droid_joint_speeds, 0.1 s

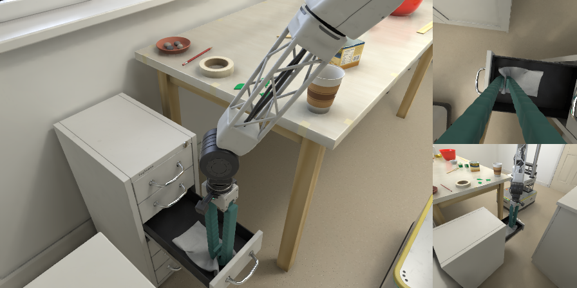R joints -40 54 96 0 31 -50, 751 576 358, 0 0 -100, 100 0 0, 3. Torso joints 185. Camera 393 982 1248, 52 -57 -64, -75 -67 -1

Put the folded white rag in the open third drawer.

[0.01, 0.05, -0.01, 0.00, -0.02, -0.01, 0.93, 0.000]
